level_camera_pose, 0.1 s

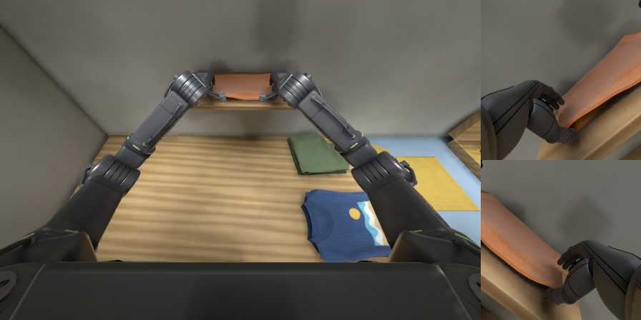R 120 338 546, -2 87 50, -4 -50 87, 44, tips 13 11 104, 17 68 105, 3 68 105, -10 68 102, -23 70 92. L -106 338 548, 2 87 50, -5 50 -87, 45, tips 13 -11 105, 17 -68 106, 3 -68 106, -10 -68 102, -23 -70 92. Base. Head 0 55. Camera 792, 0 82 57, 100 0 0
R530585387498587550496450587044t500500500i500500500m500500500r500500500l500500500 L473585387502587550495550413045t500500500i500500500m500500500r500500500l500500500 B500500500 E500500

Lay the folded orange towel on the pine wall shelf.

R530583385498587550496450587044r499500501l500500501 L474583385502587550495550414045i500500499m500500499r500499500
